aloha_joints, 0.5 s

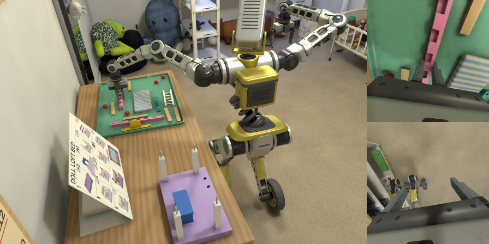R joints -5 115 27 116 -58 97 -145, 320 -338 220, 0 0 -100, 0 -100 0, 110. L joints 109 32 122 54 50 69 -76, 380 650 22, 0 0 -100, -5 -100 0, 19. Torso joints 236. Base. Camera -1166 562 913, 79 -14 -60, -23 -97 -8
[1.904, 0.550, 2.123, 0.942, 0.875, 1.208, -1.324, 0.17, -0.080, 2.004, 0.480, 2.025, -1.009, 1.699, -2.525, 1.00, 0.236, 0.000, 0.000, 0.000]

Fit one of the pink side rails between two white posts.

[2.046, 0.480, 2.009, 1.106, 0.865, 1.237, -1.275, 0.00, -0.079, 2.003, 0.479, 2.025, -1.010, 1.700, -2.525, 1.00, 0.237, 0.000, 0.000, 0.000]
